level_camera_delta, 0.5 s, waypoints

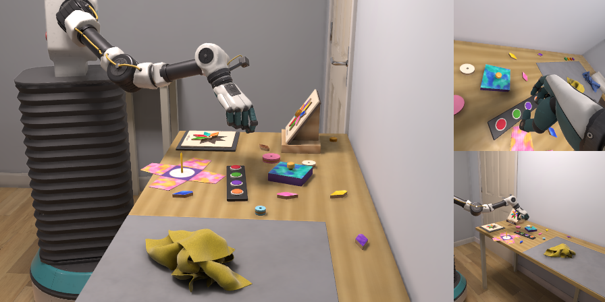R 36 438 1386, 5 100 4, 59 0 -81, 22, tips 17 21 107, 17 73 108, 7 43 74, -10 40 66, -21 39 59. Base. Camera 568, 0 33 94, 100 1 0

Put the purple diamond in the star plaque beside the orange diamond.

R500500500500500500501t500500500m500500500r500500500l500500499 B469408537
